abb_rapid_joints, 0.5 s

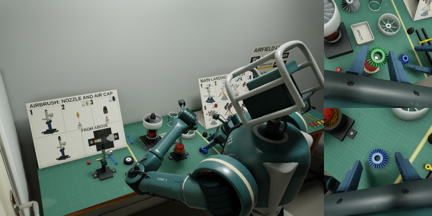R joints 35 87 -63 141 -139 47 45, 362 -262 58, 52 23 -82, 40 -92 0, 64. L joints 61 8 -64 109 -140 81 35, 442 -127 180, 45 -54 -71, -76 -65 0, 38. Torso joints 383. Base. Camera -145 720 885, 56 -65 -51, -73 -68 7
T_ROB_R: MoveAbsJ [34.7,87.0,-62.6,140.5,-138.5,47.1,44.8], vmax, fine, tool0;
T_ROB_R: g_MoveTo 64.1;
T_ROB_L: MoveAbsJ [61.2,8.1,-64.4,109.5,-139.6,81.1,35.1], vmax, fine, tool0;
T_ROB_L: g_MoveTo 38.4;
Set_torso [383.4];
Set_base [0.0,0.0,0.0];

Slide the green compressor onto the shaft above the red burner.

T_ROB_R: MoveAbsJ [34.7,87.0,-62.6,140.5,-138.6,47.0,44.8], vmax, fine, tool0;
T_ROB_L: MoveAbsJ [54.8,10.4,-69.1,107.8,-146.0,73.7,34.4], vmax, fine, tool0;
T_ROB_L: g_MoveTo 32.6;
Set_base [0.0,0.2,0.0];
